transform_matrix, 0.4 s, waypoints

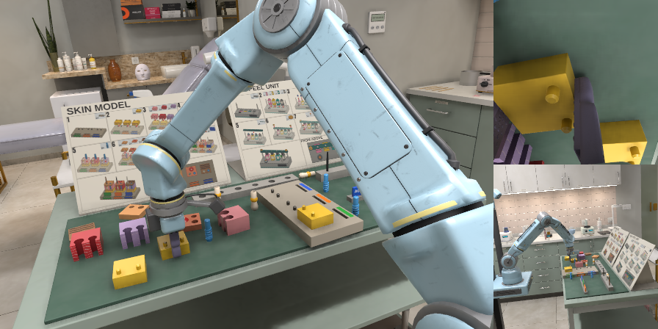R 532 221 25, 1 1 -100, -100 -4 -1, 53. Camera -77 265 409, 89 -30 -34, -34 -94 -7
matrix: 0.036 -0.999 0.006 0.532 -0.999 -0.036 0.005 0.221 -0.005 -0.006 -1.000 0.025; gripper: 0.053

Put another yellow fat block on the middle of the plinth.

matrix: 0.034 -0.999 0.002 0.538 -0.999 -0.034 -0.003 0.208 0.003 -0.002 -1.000 0.065; gripper: 0.045
